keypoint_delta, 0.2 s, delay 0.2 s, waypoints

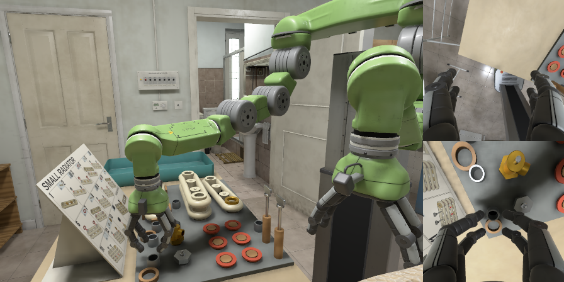R -156 376 552, 0 100 0, 100 0 -7, 31, tips 19 -23 147, 18 23 146, -18 23 146, -18 -23 146. L 232 247 348, 0 100 0, -57 0 82, 126, tips 18 74 147, 18 -74 147, -18 -74 147, -18 74 147. Base. Camera 458, 0 21 98, 100 2 0

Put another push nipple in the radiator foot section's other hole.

R500525500496500500504500500t499501500i500501500m500501500r500500500 L500500500 B500501500
